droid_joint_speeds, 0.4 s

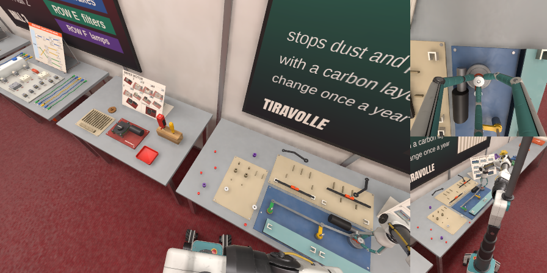R joints 17 96 -62 75 112 -49 -159, 232 -808 54, 0 0 -100, -67 74 1, 27, tips 0 -19 200, 17 10 200, -18 10 200. Torso joints 477. Base. Camera 44 -5 1179, 55 8 -83, 13 -99 -1

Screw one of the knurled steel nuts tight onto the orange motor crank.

[0.00, 0.00, 0.00, 0.00, 0.00, 0.00, 0.00, 0.96, 0.000, 0.042, -0.014, -0.053, -0.030, -0.021, 0.050, -0.030, -0.019, 0.000, 0.000, 0.000, 0.000]
